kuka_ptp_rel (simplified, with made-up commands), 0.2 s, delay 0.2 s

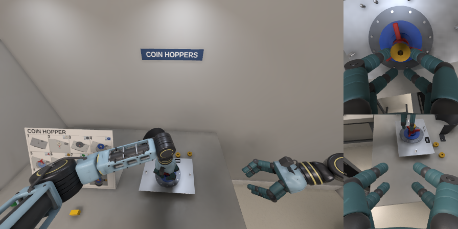R joints -46 41 52 130 112 -89 20, 286 -302 227, 20 76 -62, 97 -26 0, 38, tips 19 -27 131, 19 27 131, -19 27 131, -19 -27 131. L joints 62 16 -82 97 61 -93 145, 401 -14 100, 3 0 -100, -41 -91 -1, 25, tips 19 20 131, 19 -21 131, -19 -12 129, -19 13 129. Torso joints 813. Base. Camera 138 -11 665, 77 -8 -63, -11 -99 0

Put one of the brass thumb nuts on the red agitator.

R: PTP_REL {A1 0.05, A2 0.08, A3 -0.06, A4 -0.10, A5 0.01, A6 0.01, A7 -0.01}
L: PTP_REL {A1 0.01, A2 -0.07, A3 0.01, A4 -0.13, A5 0.02, A6 0.00, A7 -0.06}
L: GRIP(8.6)
L: SET_thumb({thumb_x 0.0, thumb_y -2.1, thumb_z -0.8})
L: SET_index({index_x 0.0, index_y 4.7, index_z -1.1})
L: SET_middle({middle_x 0.0, middle_y 4.5, middle_z -1.9})
L: SET_ring({ring_x 0.0, ring_y -3.8, ring_z -1.0})
